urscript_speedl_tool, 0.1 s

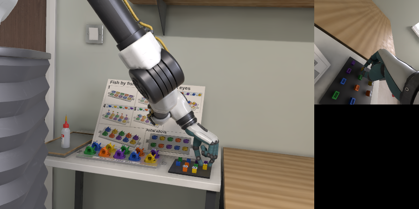R 180 307 916, 5 100 -1, 97 -5 -23, 5, tips 15 32 125, 15 60 125, 6 44 72, -9 40 63, -21 39 57. Base. Camera 336, 1 13 99, 100 -6 0

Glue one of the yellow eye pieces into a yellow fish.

speedl(in_tool([-0.002, 0.002, -0.013, 0.00, 0.00, 0.00]), a=5)
rq_move(255)
set_thumb([0.000, 0.000, 0.000])
set_index([0.000, 0.000, 0.000])
set_middle([0.000, 0.000, 0.000])
set_ring([0.000, 0.000, 0.000])
set_little([0.000, 0.000, 0.000])
set_base([0.000, 0.000, 0.00])
